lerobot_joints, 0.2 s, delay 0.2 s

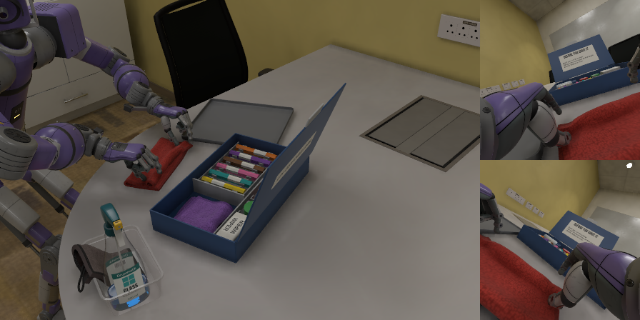R joints 116 34 -122 129 -7 -83 116, 498 -34 43, 47 13 -87, 86 11 49, 29, tips 15 14 125, 15 72 125, 6 44 75, -10 40 66. L joints 34 56 -30 128 -7 -38 77, 504 170 33, 48 -32 -82, -87 -2 -50, 25, tips 15 -18 124, 15 -72 126, 6 -43 74, -10 -40 66. Torso joints 320. Base. Camera 1138 -1020 847, -29 78 -56, 95 32 -4
{"right_j1.pos": 116.0, "right_j2.pos": 33.8, "right_j3.pos": -122.0, "right_j4.pos": 129.3, "right_j5.pos": -6.8, "right_j6.pos": -83.1, "right_j7.pos": 115.7, "right_grip.pos": 30, "right_thumb_x.pos": 14.9, "right_thumb_y.pos": 14.2, "right_thumb_z.pos": 125.1, "right_index_x.pos": 15.2, "right_index_y.pos": 72.1, "right_index_z.pos": 125.2, "right_middle_x.pos": 6.3, "right_middle_y.pos": 43.6, "right_middle_z.pos": 74.6, "right_ring_x.pos": -9.8, "right_ring_y.pos": 39.9, "right_ring_z.pos": 65.7, "left_j1.pos": 34.1, "left_j2.pos": 55.8, "left_j3.pos": -30.3, "left_j4.pos": 128.1, "left_j5.pos": -7.2, "left_j6.pos": -38.3, "left_j7.pos": 76.9, "left_grip.pos": 26, "left_thumb_x.pos": 15.2, "left_thumb_y.pos": -18.1, "left_thumb_z.pos": 124.4, "left_index_x.pos": 15.3, "left_index_y.pos": -72.4, "left_index_z.pos": 125.6, "left_middle_x.pos": 5.8, "left_middle_y.pos": -43.2, "left_middle_z.pos": 73.9, "left_ring_x.pos": -10.0, "left_ring_y.pos": -39.8, "left_ring_z.pos": 65.6, "t1.pos": 320.4, "forward.pos": 0.0, "left.pos": 0.0, "turn_left.pos": 0.0}

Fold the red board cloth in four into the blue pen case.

{"right_j1.pos": 119.8, "right_j2.pos": 30.8, "right_j3.pos": -114.3, "right_j4.pos": 127.7, "right_j5.pos": 14.0, "right_j6.pos": -79.7, "right_j7.pos": 110.3, "right_grip.pos": 21, "right_thumb_x.pos": 15.1, "right_thumb_y.pos": 18.5, "right_thumb_z.pos": 123.8, "right_index_x.pos": 15.2, "right_index_y.pos": 72.8, "right_index_z.pos": 125.2, "right_middle_x.pos": 5.3, "right_middle_y.pos": 43.6, "right_middle_z.pos": 74.4, "right_ring_x.pos": -9.8, "right_ring_y.pos": 39.9, "right_ring_z.pos": 66.7, "left_j1.pos": 34.0, "left_j2.pos": 55.5, "left_j3.pos": -30.3, "left_j4.pos": 127.8, "left_j5.pos": -7.5, "left_j6.pos": -38.2, "left_j7.pos": 76.9, "left_grip.pos": 27, "left_thumb_x.pos": 13.1, "left_thumb_y.pos": -17.4, "left_thumb_z.pos": 125.5, "left_index_x.pos": 14.6, "left_index_y.pos": -72.2, "left_index_z.pos": 125.4, "left_middle_x.pos": 5.7, "left_middle_y.pos": -43.2, "left_middle_z.pos": 74.0, "left_ring_x.pos": -10.1, "left_ring_y.pos": -39.8, "left_ring_z.pos": 65.7, "t1.pos": 320.3, "forward.pos": 0.0, "left.pos": 0.0, "turn_left.pos": 0.0}
